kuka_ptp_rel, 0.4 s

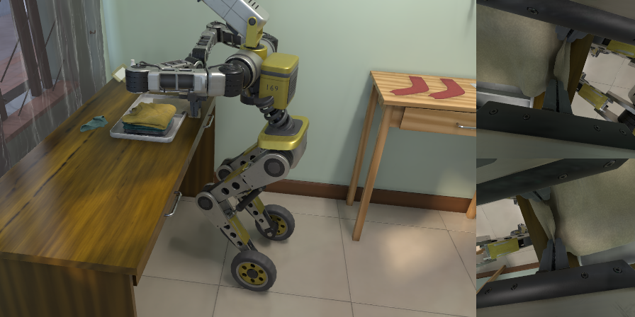R joints 92 25 -96 128 88 -77 1, 276 -22 765, -3 12 -99, 98 21 -1, 3. L joints 92 32 -97 138 84 -80 28, 255 62 765, 1 -9 -100, -98 -20 0, 2. Torso joints 240. Base. Camera -402 1469 1484, 27 -82 -51, -94 -34 5

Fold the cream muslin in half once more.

R: GRIP(1.8)
L: PTP_REL {A1 0.66, A2 0.03, A3 0.63, A4 0.64, A5 0.28, A6 -0.36, A7 1.05}
L: GRIP(0.0)
